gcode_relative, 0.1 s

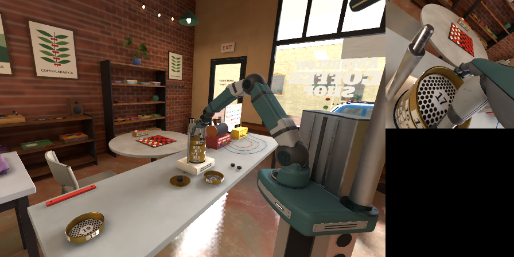R 349 -565 202, -2 5 -100, 43 -90 -5, 96, tips 17 -26 116, 21 110 121, 4 109 125. Base. Camera 527 577 550, -12 -97 -22, -99 12 4

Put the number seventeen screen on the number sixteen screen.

G91 G1 X-0.1 Y0.2 Z-1.5 A-0.8 B-0.4 C0.0 S96.0
M100 (thumb) -1.2 0.6 0.2
